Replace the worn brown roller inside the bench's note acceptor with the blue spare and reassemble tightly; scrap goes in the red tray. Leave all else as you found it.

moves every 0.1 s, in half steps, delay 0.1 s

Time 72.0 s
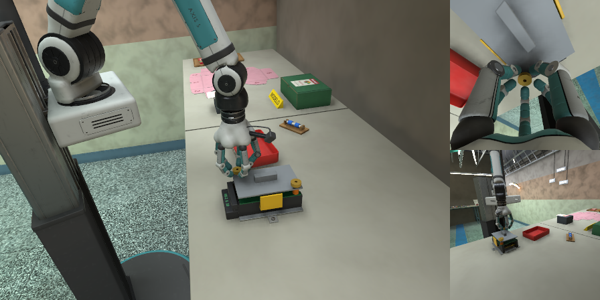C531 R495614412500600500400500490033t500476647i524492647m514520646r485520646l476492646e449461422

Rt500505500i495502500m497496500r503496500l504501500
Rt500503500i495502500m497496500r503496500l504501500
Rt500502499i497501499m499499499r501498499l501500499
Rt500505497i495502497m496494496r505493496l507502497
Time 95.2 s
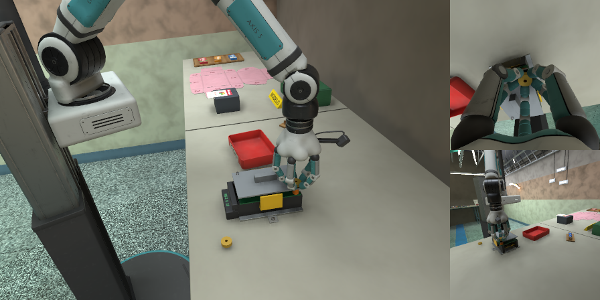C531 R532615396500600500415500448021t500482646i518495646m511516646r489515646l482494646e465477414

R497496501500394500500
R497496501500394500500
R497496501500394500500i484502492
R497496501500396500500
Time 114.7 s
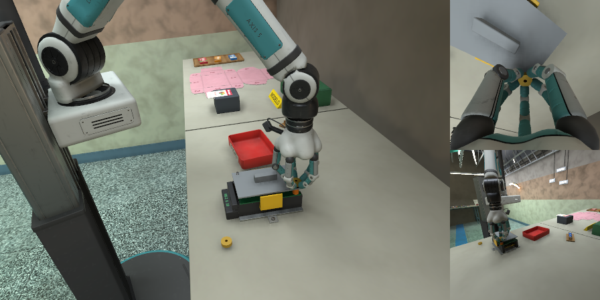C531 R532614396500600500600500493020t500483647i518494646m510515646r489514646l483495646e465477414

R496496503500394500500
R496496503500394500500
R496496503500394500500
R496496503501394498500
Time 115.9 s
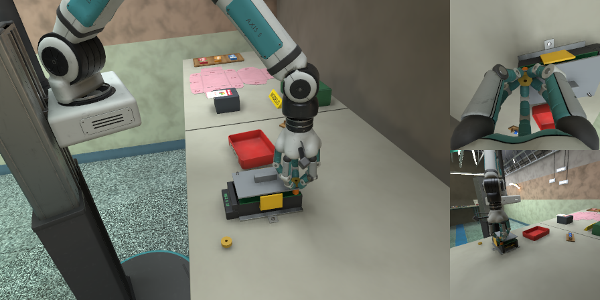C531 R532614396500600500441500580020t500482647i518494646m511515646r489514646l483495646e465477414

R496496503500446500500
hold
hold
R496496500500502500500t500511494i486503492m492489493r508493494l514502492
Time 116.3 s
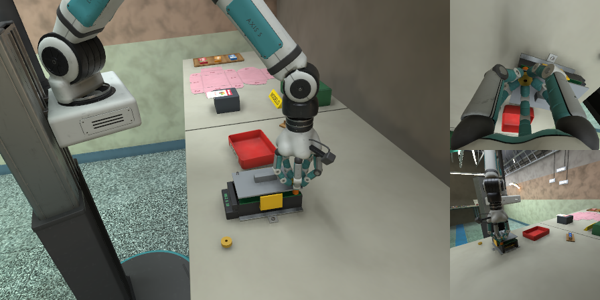C531 R532614396500600500412500547020t500482647i519494647m512515646r490514646l483495646e465477414

R496496500500506500500t500505498i493501497m497495497r504497498l507501497
R497496501500512500500t500499500i501500500m500501500r500501500l501500500
R497496501500522500500l499500500
R496498500500552500500m500501500r499501500
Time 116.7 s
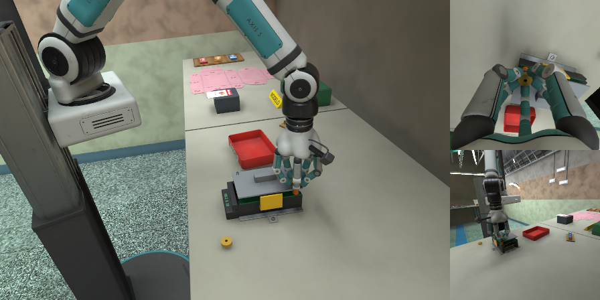C531 R532614396500600500415500553023t500481647i520493647m513516646r489515646l482495647e465477414

R496498500500586500500t500500499i500500499l499499499
R497498501500600500500t500499500i502499500m501502500r498501500l499499500
R497498501500602500500t500494499i505498500m503505500r497504500l496497499
R497498501500604500500t500494499i505499500r496504500l495498500
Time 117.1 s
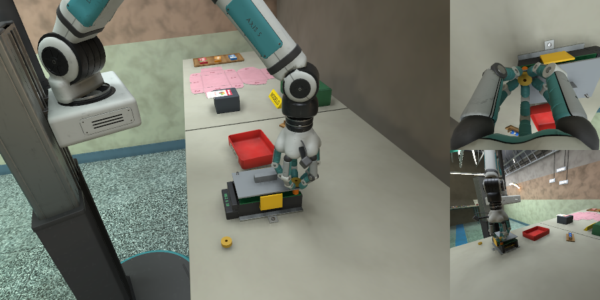C531 R532614396500600500454500589025t500479647i520493646m513516646r489516646l480494647e465477414

R497498501500604500500t500495499i503500500m502503500
R498498499500604500500t500499500m500501500
R498498499500604500500
R497498501500604500500
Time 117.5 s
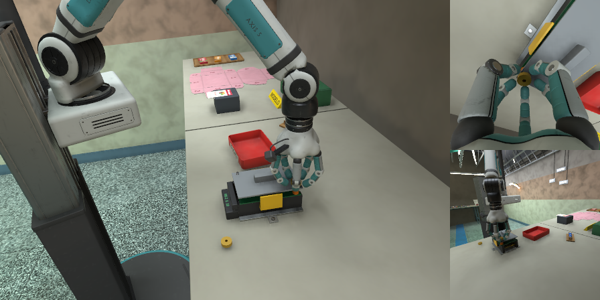C531 R532614396500600500529500596036t500473646i524492646m515520646r485520646l476492646e465477414

R497498501500602500500
R499498502500602500500
R498498499500604500500
R498498499500604500500
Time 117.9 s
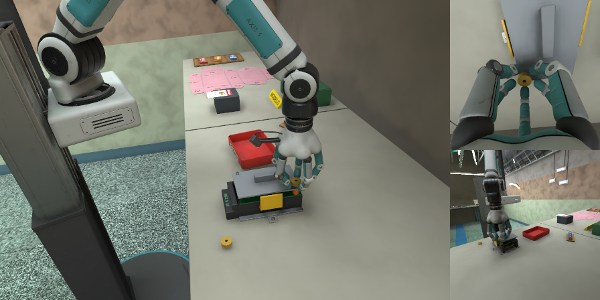C531 R532614396500600500588500548035t500474647i524492647m515520646r485520646l476492647e465477414

R497498501500602500500
R497498501500602500500
R497498501498604499500
R498498499498604499500
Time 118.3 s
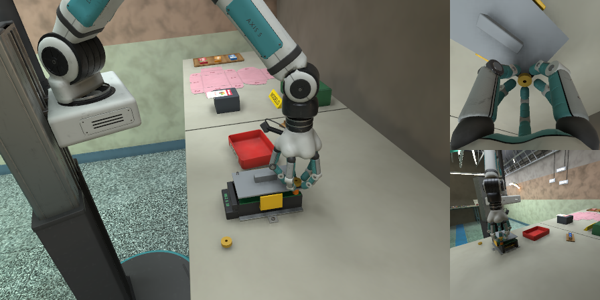C531 R532614396500600500596500473035t500474647i525492647m515520646r485520646l476492647e465477414

R497498501501596498500
R497498501501560498500
R497496501500522500500
hold
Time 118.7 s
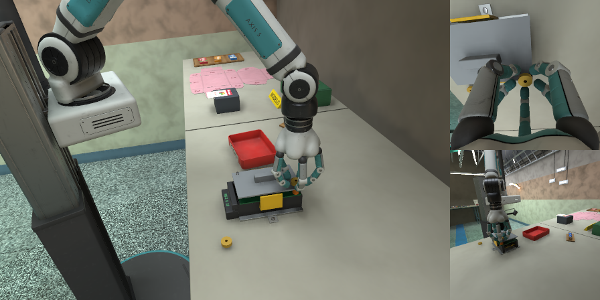C531 R532614396500600500559500419035t500474647i525492647m515520646r485520646l476492647e465477414

hold
Rt500502500i498500500m499499500r501499500l502501500
Rt500505500i495501500m497496500r503496500l505502500
Rt500505500i492502500m495494500r505494500l508503500
Rt500505500i495502500m497496500r503496500l505501500
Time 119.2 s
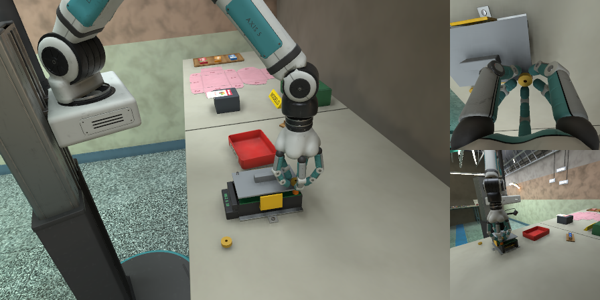C531 R532614396500600500559500419030t500477647i522493647m514519647r486519647l478493647e465476415

Rt500505500i495502500m497496500r503496500l505501500
Rt500505500i496502500m500500499r500501500l501500500
Rt500503498i495502497m496495497r504496497l506502497
Rt500506496i490503494m493490494r507490494l511504494
R498500499t500509493i485504490m489485490r511485490l516505490
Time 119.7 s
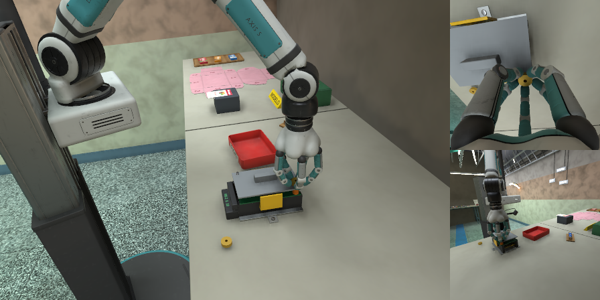C531 R532614396500600500559500419024t500482647i517495647m512517647r488517647l482494647e465476415

Rt500509495i486504492m490486491r510486491l515505491
R497498501500492500500
R497496501500456500500m490488492r509488492l514506492
R497496501500416500500
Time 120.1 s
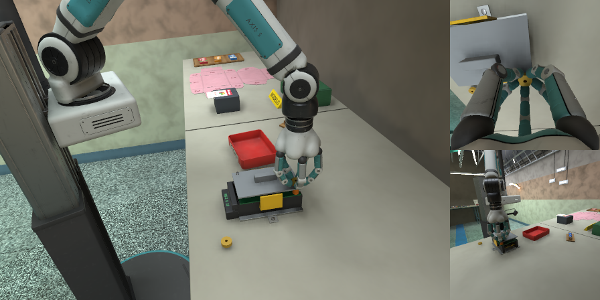C531 R532614396500600500561500421022t500482646i517495646m512515646r489515646l483494646e465477414

R497496501500398500500l513507492
R497496501500394500500
R497496501500394500500
R497496501500394500500
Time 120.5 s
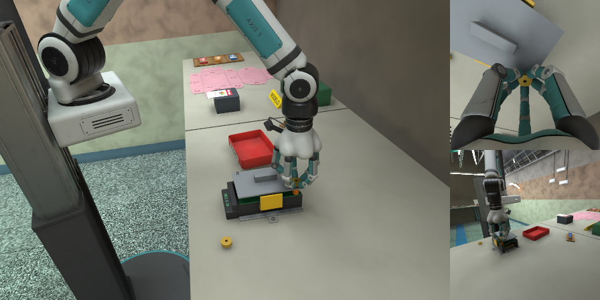C531 R532614396500600500598500478022t500482646i517495646m511516646r488515646l483493646e465477414

R497496501500394500500
R499496502500394500500i486503492m492487492l513509492
R499496502500394500500
R499498502500394500500
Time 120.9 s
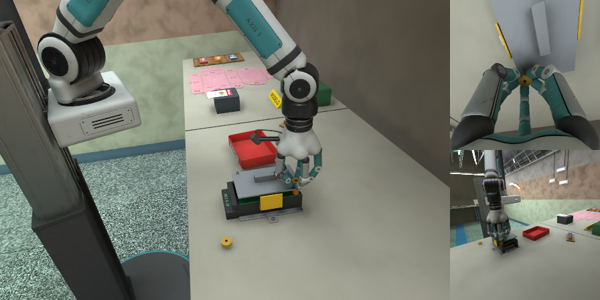C531 R532614396500600500584500555021t500482646i517495646m511515646r488515646l483493646e465477414

R499498502500394500500
R499496502500394500500
R496496503500394500500
R496498503501394498500
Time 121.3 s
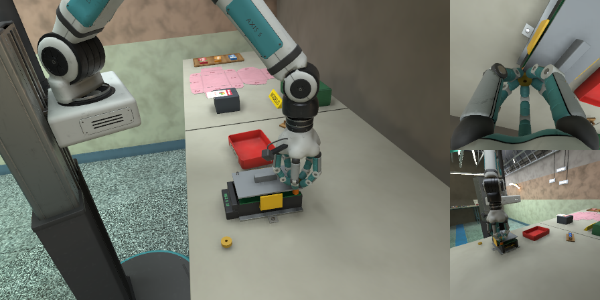C531 R532614396500600500520500598021t500482646i516494646m512515646r489515646l483494646e465477414

R496498503501392498500
R496498503500394500500i487505492m490489492
R496498503500394500500
R496498503500400500500
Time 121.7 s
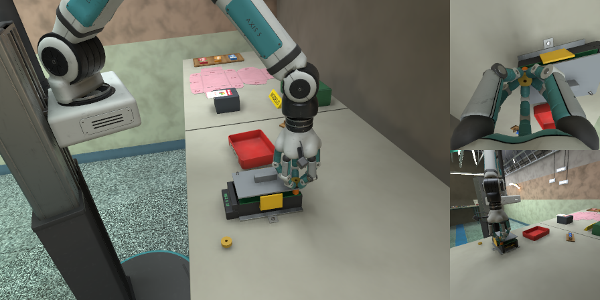C531 R532614396500600500443500582022t500482646i516494646m512515646r489515646l483494646e465477414

R496496503500438500500
R496494503500478500500
R496492503
hold
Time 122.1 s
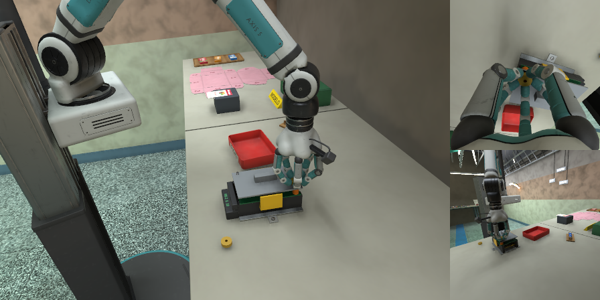C531 R532613396500600500412500547022t500482646i517494646m512515646r489515646l483494646e465476414

R497496501
Ri486505492m489489492r508488492l514506492
hold
hold
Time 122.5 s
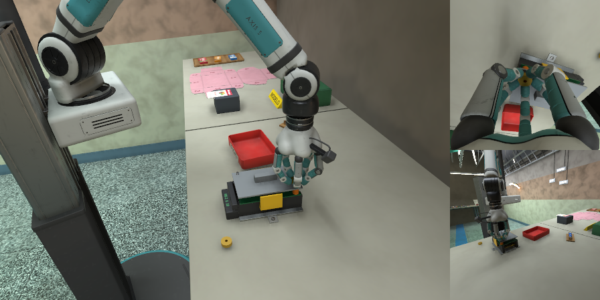C531 R532613396500600500412500547022t500482646i517494646m512515646r489515646l483494646e464476415

R497482501
R502466501500502500500
R518462500500508500500
R538470502500518500500m491488492l513508492
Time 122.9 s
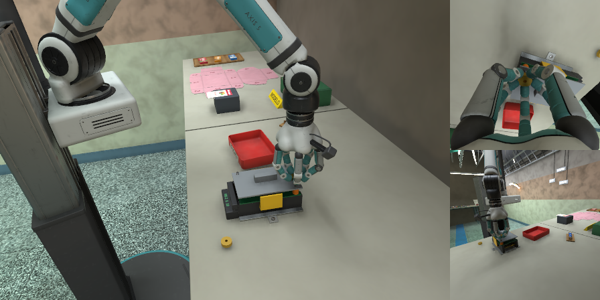C531 R532609396500600500412500547021t500482646i517495646m511516646r489515646l483494646e463475415

R560496502500530500500
R576522502500538500500
R585536502500542500500
R585540502499542497500
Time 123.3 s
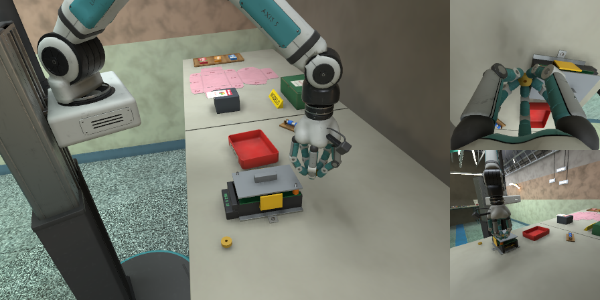C531 R545608396499600500423499564022t500482646i517495646m511515646r489515646l483494646e469481415

R572546501499538497500
R555552502501532498500
R535556503501518498500
R515554501
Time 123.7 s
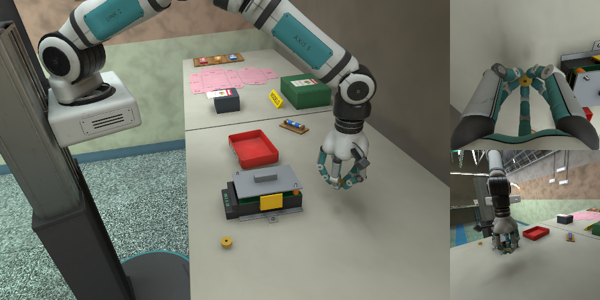C531 R561619396499600500445499583022t500482646i517495646m511515646r489515646l483494646e479499415

R502542501
R497528501
R497512501
hold
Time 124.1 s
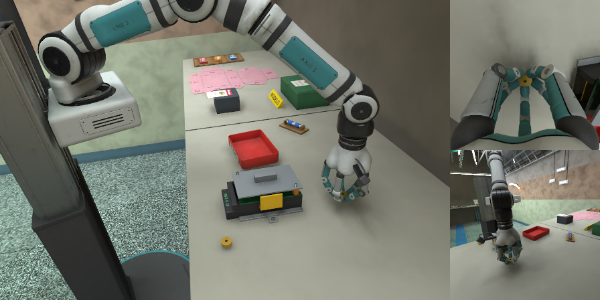C531 R563629397500600500447499585022t500482646i517495646m511515646r489515646l483494646e482507414

hold
hold
R497506501
R497514501
R497516501
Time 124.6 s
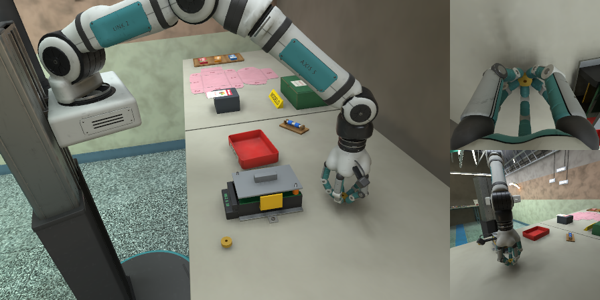C531 R563630397500600500447500585022t500482646i517495646m511515646r489515646l483494646e482508414

R498512499
R498506499
R497500501
hold
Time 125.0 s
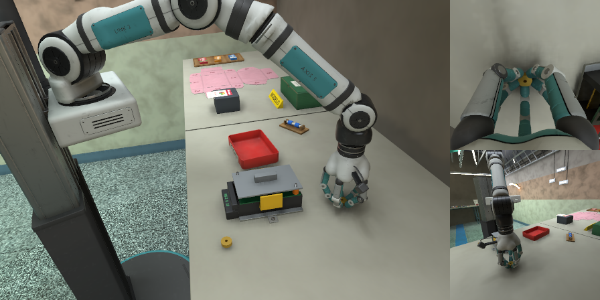C531 R563634397500600500447500585022t500482646i517495646m511515646r489515646l483494646e483510414

R497498501l513509492
Rt500507496i490503494m493491494r506491494l510507494
Rt500502499i496501498m497497498r502497498l504502498
Rt500499500i501500500m500501500r499500500l500499500
Rl499499500
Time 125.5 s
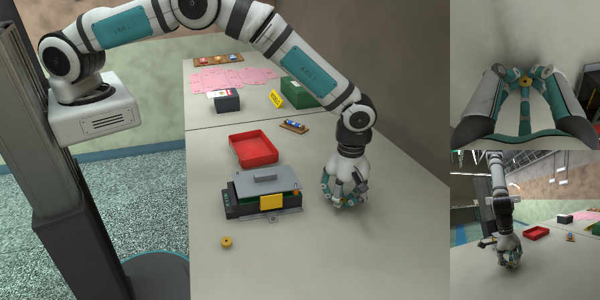C531 R563634397500600500447500585022t500482646i517494646m512516646r489516646l483494646e483510414

Rt500499500i501500500m500501500r500501500
Rt500499500r500501500l499500500
Rt500497500i503499500m502502500r499502500l497500500
Rt500496500i504498500m503503500r497503500l495499500
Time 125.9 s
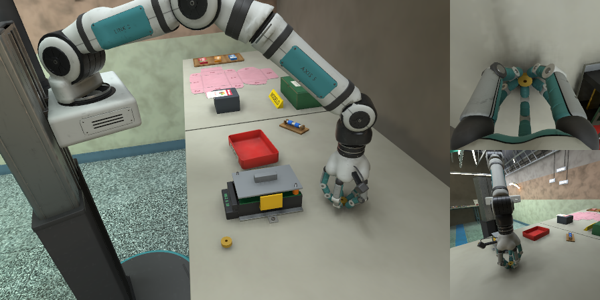C531 R563634397500600500447500585026t500480646i519494646m512517647r488517646l481493647e483510414

Rr498503500l496499500
Ri503499500m501502500l497499500
R497494501t500498500
R497480501i502500500l499500500
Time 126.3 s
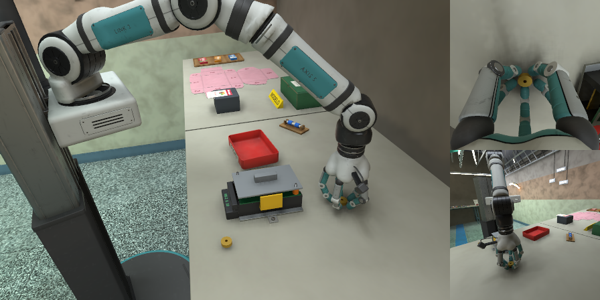C531 R563634397500600500447500585033t500476646i522492646m515520647r486520646l477492647e483510414

R497464501
R497446501
R493436501500502500500
R475434505500508500500
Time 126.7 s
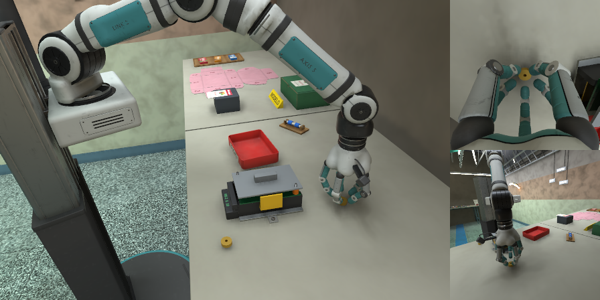C531 R563627397500600500447500585034t500475646i524492646m514520647r485520646l476492647e482505414

R453440507500514500500
R443450509500518500500
R442466508500518500500
R453478507499514502500
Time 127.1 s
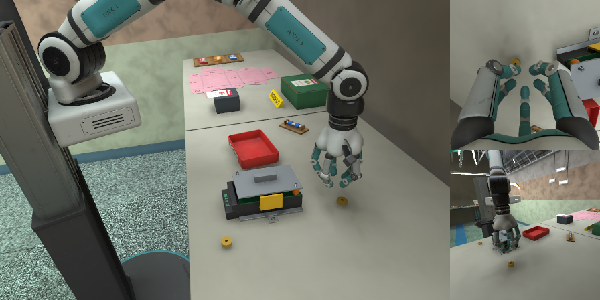C531 R555615398501600500455500589034t500475646i524492646m514520647r485520646l476492647e475491415

R468486506499510502500
R485492503
R493496501
hold
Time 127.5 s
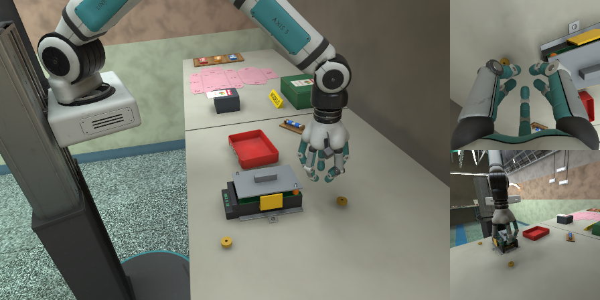C531 R548611399500600500462500592034t500475646i524492646m514520647r485520646l476492647e471484416

hold
Ri501500501m501501500r499501500l499500500
Rt500491504i512496504m506508503r494508503l487496504
Rt500470507i540487506m518525506r482525506l467489506
Rt500452504i572476493m530541503r470541503l430477495
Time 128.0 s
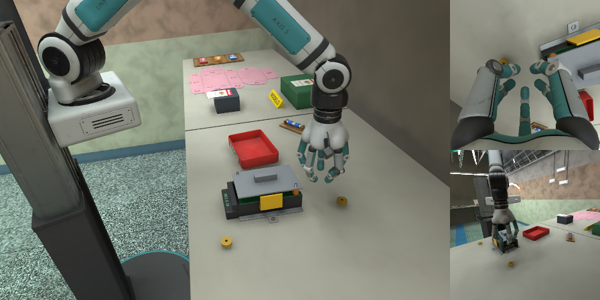C531 R548611399500600500462500592043t500470648i529491649m517524648r483524648l471490649e471484416

Rt500446497i573476483m532544498r468544498l425476482
Rt500462494i554482477m524532494r476532494
Rl472491483
Rr495507497
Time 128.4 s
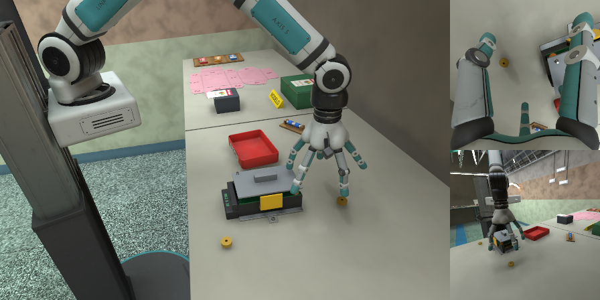C531 R548611399500600500462500592158t500412648i608465634m551570648r449570648l393465634e471484416

Rt500498499l496499496
Ri504499496l496499496
Rt500505500i503499497m499499500r501499500
R495496502t500510500m497496500r503496500
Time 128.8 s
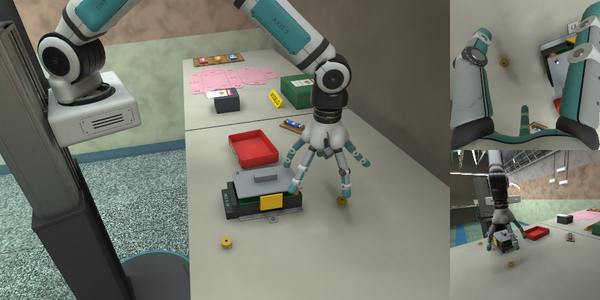C531 R548611399500600500462500592158t500410647i610464632m553572647r447573647l392465633e471484416

R490494502500502500500t500512500m495493500r505493500
R487494502t500510500m494492500r506492500
R486494501500504500500t500507500m494492500r507491500
R483494502t500505500m493491500r507491500
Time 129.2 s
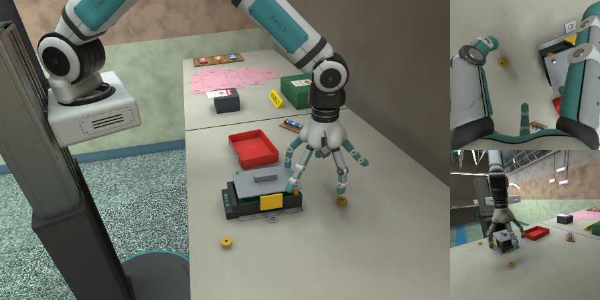C531 R547611399500600500463500593141t500424647i610464632m547564647r453565647l391465633e470483416

R480492503500504500500t500504500m493491500r506491500
R478492504500504500500t500504500m493491500r506491500
R476490503501504498500t500505500m494491500r506491500
R473490504500504500500t500507500m494491500r507491500
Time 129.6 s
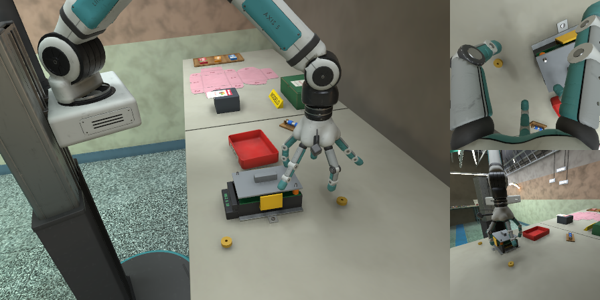C531 R543610400500600500466500594120t500429647i610464632m539554647r460554647l391465633e468480417

R473490504500506500500t500508500m493491500r507491500
R472490506500506500500t500508500m493491500r507491500
R469488504500506500500t500508500m493491500r507491500
R466488505500506500500t500508500m493490500r507490500
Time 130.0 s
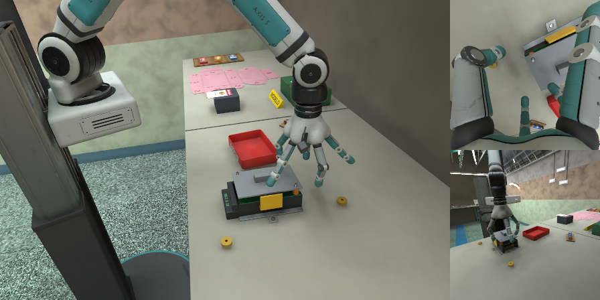C531 R537608401500600500470500595097t500438647i610464631m532544647r468544647l391465633e465476417

R464488504500506500500t500508500m493490500r507490500
R465488506500506500500t500509500m493490500r507490500
R465486506500508500500t500510500m493490500r507490500
R465488506500508500500t500511500m493490500r507490500
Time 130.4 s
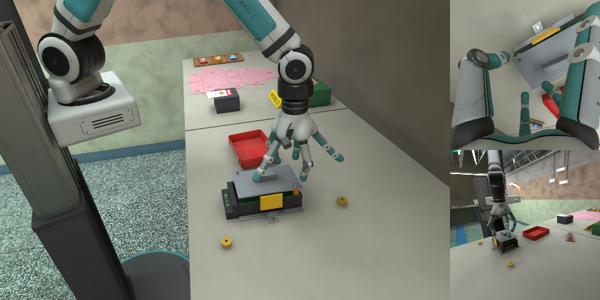C531 R530606402501600500474500597072t500449647i610464631m524533647r476533647l391465633e460471418

R466488505500506500500t500511499m493490499r507490499
R464488504502506501500t500511499m493490499r507490499
R464488504502508501500t500511500m496495500r504495500
R464490504500508500500t500511500m497496500r503496500
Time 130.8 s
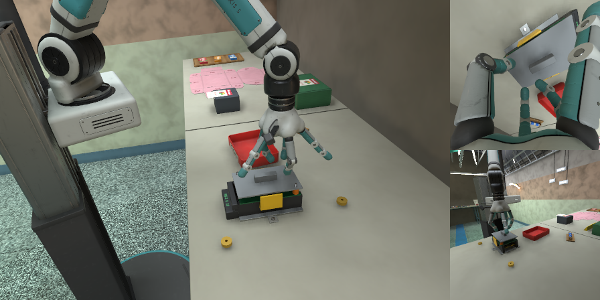C531 R523603403501600500480500598045t500462646i611464631m516521647r484521647l391465633e455466419

R463494506499508502500t500511500
R468500506500508500500t500506500
R473510504500506500500t500505498i501500499m496494498r504494498l497499497
R478518502t500501500i502499498m499499500r501499500l496498496
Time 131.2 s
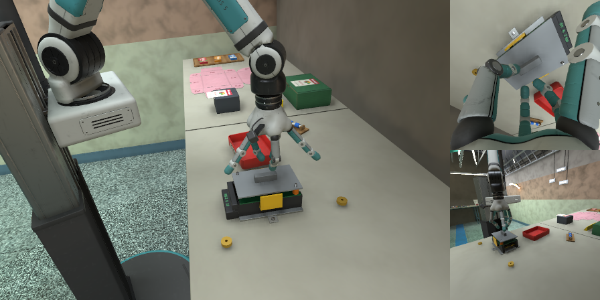C531 R516603404500600500486500599033t500473647i611464631m514519647r486519647l391465633e451463420

R487522500t500504500
R493524501t500506498i502500498m497497498r503497498l497499497
R497522501t500500501i502500498m501501500r499501500l497499497
R497520501t500499500
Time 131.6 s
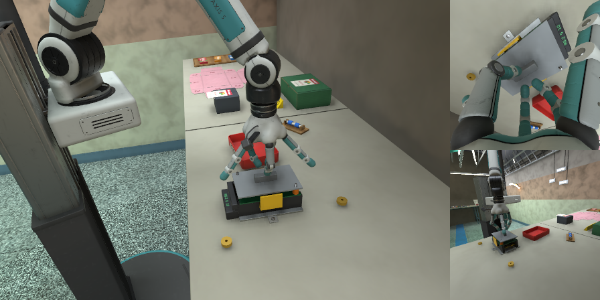C531 R513608404500600500486500599025t500478645i611464631m511516645r489516645l390464632e453464419

R498518499t500499501i504499496l496499496
R498516499i504498496
R498514499
R497510501l497499498
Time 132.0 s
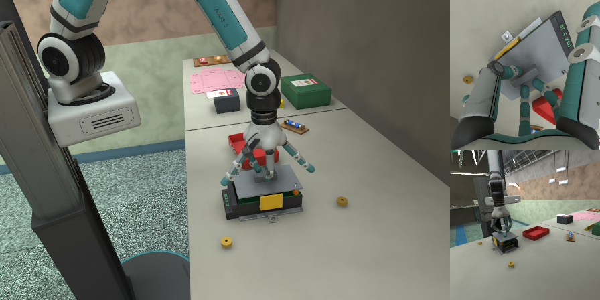C531 R514613404500600500486500599029t500477646i612464630m513518646r487518646l390464632e456467418

R497508501i501500499
R497508501l497499497
R498506499
Ri502499498
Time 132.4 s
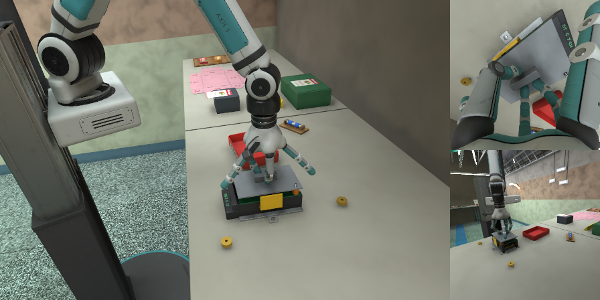C531 R513615404500600500486500599029t500477646i611464631m513518646r487518646l388464630e457468418

Ri502499498
hold
hold
Rt500503501m499498501r501498501
Rt500506501m497496501r503496501
